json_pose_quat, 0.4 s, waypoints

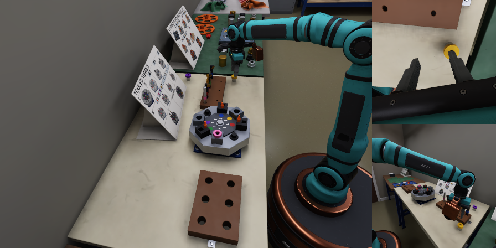R 551 -421 890, 0 1 -100, 28 -96 -1, 52. Camera 557 710 1573, 19 -70 -69, -98 -19 -7
{"arm": {"position": [0.551, -0.421, 0.890], "rotation": [0.005, -0.990, -0.139, -0.002], "gripper": 0.052}}

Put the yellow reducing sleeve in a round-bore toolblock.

{"arm": {"position": [0.547, -0.461, 0.861], "rotation": [0.000, -0.991, -0.131, -0.001]}}
